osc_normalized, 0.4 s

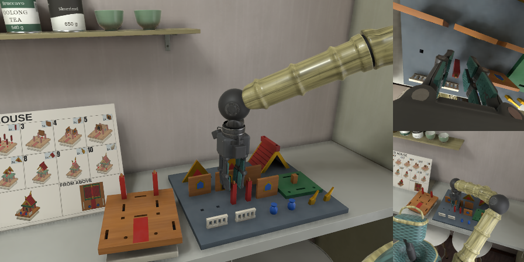R 687 4 87, 0 0 -100, 7 -100 0, 30. Camera -17 289 535, 90 -23 -36, -25 -97 -2

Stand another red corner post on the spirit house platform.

[-0.004, 0.004, -0.103, 0.000, 0.000, 0.000, 0.46]
